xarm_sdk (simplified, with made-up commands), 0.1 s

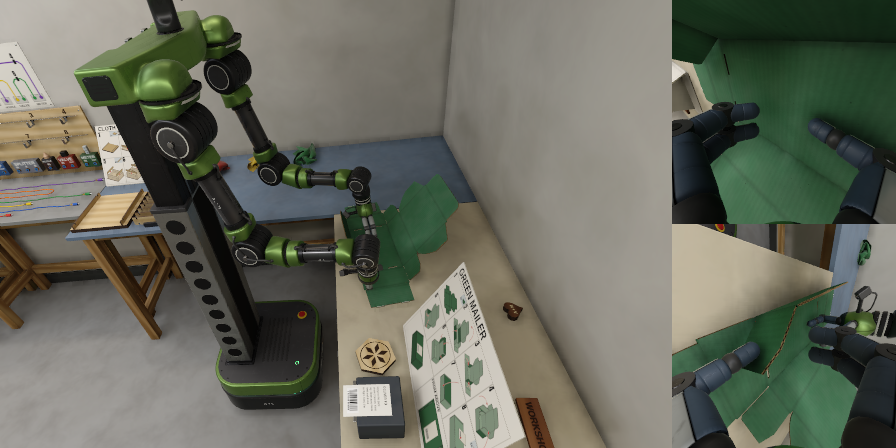R 487 -174 67, -10 80 -60, -14 58 80, 48, tips 0 -33 130, 12 32 131, -12 32 131. L 522 -6 24, 16 -59 -79, -6 79 -60, 48, tips 0 33 129, 12 -32 131, -12 -32 131. Base. Camera 499 -1074 992, -7 77 -63, 100 2 -10
right.set_servo_cartesian([486.6, -173.6, 66.7, 126.7, 3.1, -170.4])
right.set_gripper_position(322)
right.move_thumb(0.0, -33.0, 129.8)
right.move_index(11.5, 31.8, 130.5)
right.move_middle(-11.5, 31.9, 130.5)
left.set_servo_cartesian([521.5, -6.0, 24.0, -142.6, 5.3, -171.8])
left.set_gripper_position(322)
left.move_thumb(0.0, 32.8, 129.4)
left.move_index(11.5, -31.8, 131.0)
left.move_middle(-11.5, -32.2, 130.6)
base.move(0.0, 0.0, 0.0)

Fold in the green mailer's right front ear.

right.set_servo_cartesian([503.6, -145.1, 69.4, 127.1, 3.1, -170.4])
right.set_gripper_position(324)
right.move_thumb(0.0, -32.7, 130.0)
right.move_index(11.5, 31.9, 130.4)
right.move_middle(-11.5, 31.7, 130.4)
left.set_servo_cartesian([519.5, -4.2, 13.6, -142.0, 4.9, -171.8])
left.set_gripper_position(422)
left.move_thumb(0.0, 56.8, 132.4)
left.move_index(11.5, -31.9, 130.9)
left.move_middle(-11.5, -32.4, 130.8)
base.move(0.0, 0.1, 0.0)
